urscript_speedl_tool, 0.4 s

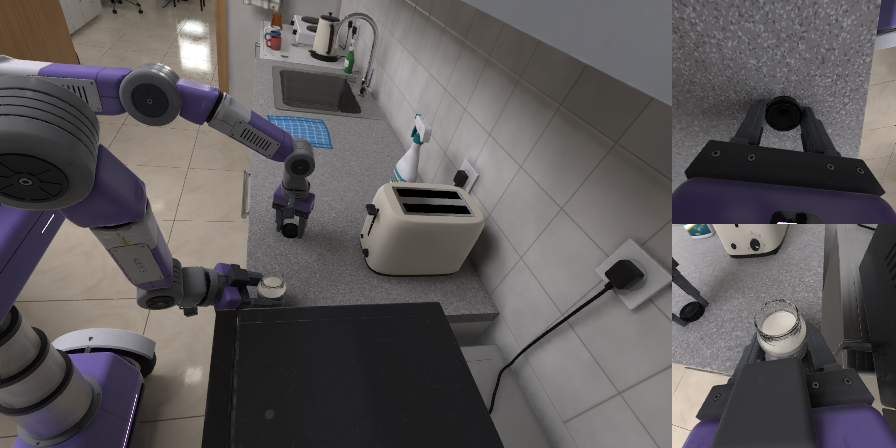R -33 607 429, 79 50 36, 42 0 -91, 57. L -10 630 658, 0 100 1, -97 0 26, 50. Camera 644, 12 66 74, 98 -18 0

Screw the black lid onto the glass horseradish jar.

speedl(in_tool([0.000, 0.000, 0.000, 0.00, 0.00, 0.00]), a=5) # right
rq_move(147) # right
speedl(in_tool([0.003, 0.000, -0.031, 0.00, 0.00, -0.07]), a=5) # left
rq_move(173) # left
